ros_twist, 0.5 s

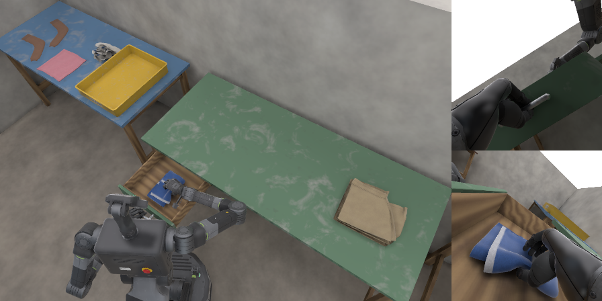R 466 -24 707, 21 37 -91, 51 75 42, 38, tips 15 20 124, 22 74 125, 3 72 126, -14 76 123, -29 75 110. L 310 103 714, 67 -66 -34, -25 24 -94, 0, tips 15 -39 123, 22 -49 125, 5 -44 121, -12 -47 121, -27 -46 108. Base. Camera -380 -519 2458, 55 8 -83, 6 -100 -6

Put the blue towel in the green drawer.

right_twist: {linear: {x: -0.006, y: -0.008, z: 0.018}, angular: {x: -0.07, y: 0.05, z: 0.00}}
right_gripper: {position: 0.046}
right_thumb: {thumb_x: -0.001, thumb_y: 0.005, thumb_z: 0.000}
right_index: {index_x: 0.001, index_y: -0.007, index_z: 0.003}
right_middle: {middle_x: -0.001, middle_y: 0.005, middle_z: 0.002}
right_ring: {ring_x: 0.000, ring_y: 0.000, ring_z: 0.000}
right_little: {little_x: 0.002, little_y: 0.008, little_z: -0.001}
left_twist: {linear: {x: 0.000, y: 0.000, z: 0.000}, angular: {x: 0.00, y: 0.00, z: 0.00}}
left_gripper: {position: 0.000}
left_thumb: {thumb_x: 0.000, thumb_y: 0.000, thumb_z: 0.000}
left_index: {index_x: 0.000, index_y: 0.000, index_z: 0.000}
left_middle: {middle_x: 0.000, middle_y: 0.000, middle_z: 0.000}
left_ring: {ring_x: 0.000, ring_y: 0.000, ring_z: 0.000}
left_little: {little_x: 0.000, little_y: 0.000, little_z: 0.000}
cmd_vel: {linear: {x: 0.000, y: 0.000}, angular: {z: 0.000}}
